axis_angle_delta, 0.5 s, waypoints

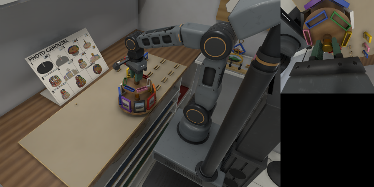R 392 -9 201, 0 0 -100, 95 -32 0, 28. Base. Camera -9 590 770, 39 -61 -69, -85 -53 -1

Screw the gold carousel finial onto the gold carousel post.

position: 0.1 -0.1 -0.1; rotation: 0.00 0.00 -1.00 60.0; gripper: 2.4
base: 0.0 0.0 0.0
